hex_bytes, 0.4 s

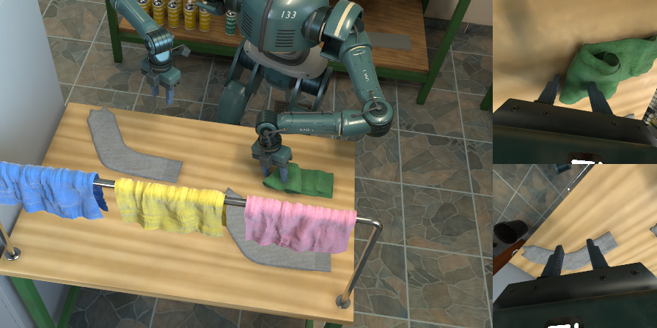R -162 1236 1196, 0 100 0, 80 0 -59, 44. L 185 1389 1034, 21 97 -13, 82 -25 -52, 52. Base. Camera 2210, 6 79 61, 100 -7 0

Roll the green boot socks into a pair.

8008008008008008009A08028188157D780780289B800800800
